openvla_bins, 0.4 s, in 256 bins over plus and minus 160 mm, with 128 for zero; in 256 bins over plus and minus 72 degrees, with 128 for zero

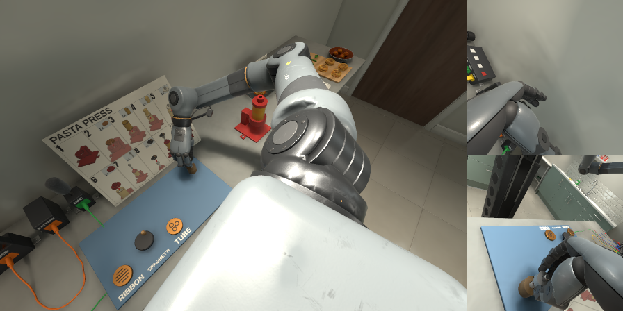R -166 15 713, -1 57 82, -16 81 -57, 20, tips 17 27 123, 25 64 125, 6 62 124, -13 40 65. L -509 162 114, 7 -84 54, 93 -14 -34, 96, tips 17 13 122, 29 -106 123, 6 -107 125, -18 -107 121. Base. Head -56 55. Camera 681, 0 -57 -82

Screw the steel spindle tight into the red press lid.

128 125 124 128 128 128 11 128 129 127 128 127 127 128 127 128 128 128 126 128 128 128 128 128 128 255 128 128 128 128 128 128 128 128 128 128 128 128 128 128 128 128 128
